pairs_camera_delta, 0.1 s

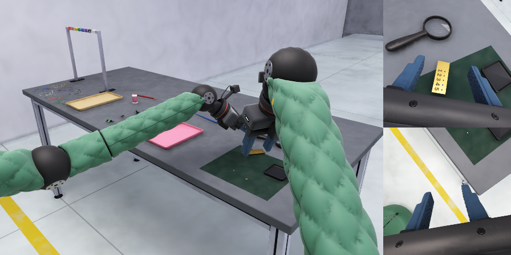R 146 44 700, -13 67 73, 94 -16 31, 46. L 203 7 1092, 79 49 36, 16 40 -90, 70. Camera 550, -2 -91 -41

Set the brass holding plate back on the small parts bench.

R: position x=+0 y=+0 z=+0 | L: position x=+0 y=-13 z=-6 rotation rx=-0.1 ry=+0.0 rz=+0.1
